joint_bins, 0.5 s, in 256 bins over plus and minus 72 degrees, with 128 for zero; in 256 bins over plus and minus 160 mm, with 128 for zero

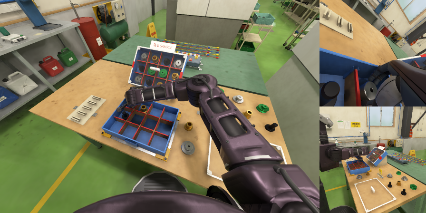R joints 85 0 -109 83 41 -54 76, 529 169 34, 12 1 -99, 86 50 11, 39, tips 13 13 105, 20 64 105, 6 66 105, -8 36 47, -18 35 43. Torso joints 632. Base. Head 0 52. Camera 127 -1 526, 62 0 -79, 0 -100 0

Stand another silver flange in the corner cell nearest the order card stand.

134 129 130 131 134 126 126 122 128 129 128 128 128 128 128 128 128 128 127 134 128 127 130 126 128 128 128 128 128
